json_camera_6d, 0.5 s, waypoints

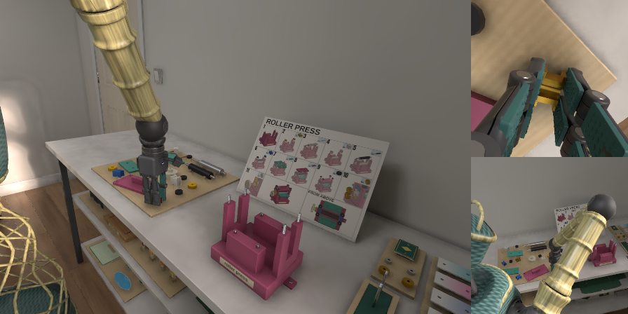R -254 126 785, -7 93 35, -26 32 -91, 21. Base. Camera 442, 7 -93 -35
{"arm": {"position": [-0.254, 0.126, 0.785], "rotation": [0.963, 0.157, -0.219, -0.260, 0.319, -0.912], "gripper": 0.021}, "base": [0.000, 0.000, 0.000]}

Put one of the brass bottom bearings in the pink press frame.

{"arm": {"position": [-0.251, 0.115, 0.781], "rotation": [0.964, 0.155, -0.215, -0.255, 0.318, -0.913], "gripper": 0.008}, "base": [0.000, 0.000, 0.000]}
